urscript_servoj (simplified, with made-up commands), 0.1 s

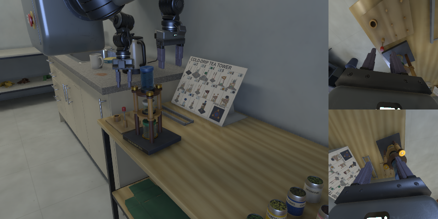R joints 117 29 -109 131 -67 14 101, 343 -91 1108, -1 6 -100, -100 0 1, 67. L joints 98 53 -123 136 -61 -7 41, 276 199 967, -12 -15 -98, 81 -59 -1, 41. Torso joints 501. Base. Camera -192 -880 1312, 50 78 -38, 84 -55 -2
right: servoj([2.0359, 0.5061, -1.8960, 2.2850, -1.1758, 0.2406, 1.7693])
right: rq_move(74)
left: servoj([1.7120, 0.9218, -2.1426, 2.3788, -1.0567, -0.1174, 0.7223])
left: rq_move(143)
set_torso([0.501])
set_base([0.000, 0.000, 0.0000])

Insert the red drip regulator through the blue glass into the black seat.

right: servoj([1.9948, 0.6493, -1.9687, 2.3084, -1.1643, 0.1560, 1.6140])
left: servoj([1.6767, 0.8509, -2.1438, 2.3540, -1.0513, -0.1289, 0.6087])
set_base([0.000, 0.000, -0.0002])
